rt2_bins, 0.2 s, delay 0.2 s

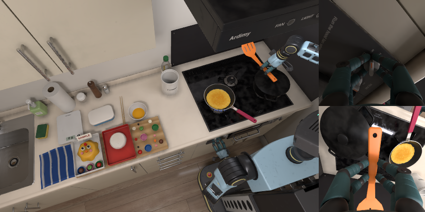R 528 -228 1150, 15 5 -99, -29 96 0, 15, tips 19 -13 130, 19 18 131, -19 15 131, -19 -14 131. L 316 86 734, 100 1 -1, 0 65 76, 3, tips 19 8 129, 19 -11 129, -19 -17 130, -19 16 131. Base. Camera 45 521 2061, 44 -9 -89, -29 -95 -5

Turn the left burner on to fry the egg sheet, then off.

0 128 128 128 128 128 128 254 128 128 128 128 128 128 128 128 128 128 128 128 128 128 128 128 128 128 255 128 128 128 128 128 128 128 128 128 128 128 128 128 128 128
